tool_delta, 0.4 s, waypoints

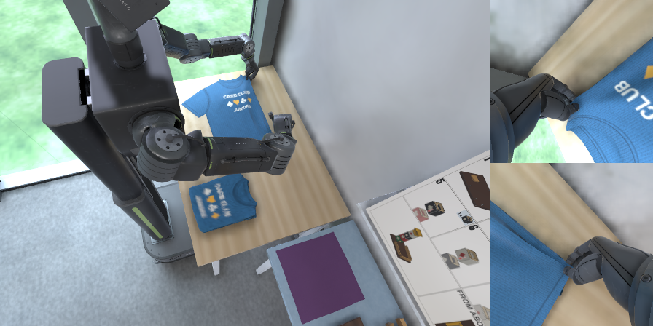R 230 977 615, -35 93 -11, 88 37 29, 0, tips 15 38 102, 19 50 105, 4 51 105, -10 45 102, -23 46 92. L 98 979 1026, -35 93 -12, -88 -37 -28, 0, tips 15 -38 102, 19 -51 106, 4 -49 105, -11 -43 103, -24 -45 92. Base. Camera 1803, 8 88 47, 100 -9 0

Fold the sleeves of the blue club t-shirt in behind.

R500512500500500500501t501520489i498484493m500491496r500501500l500501500 L501489499499499500501t501477487i498519492m500508496r500500500l500500500 B500500500
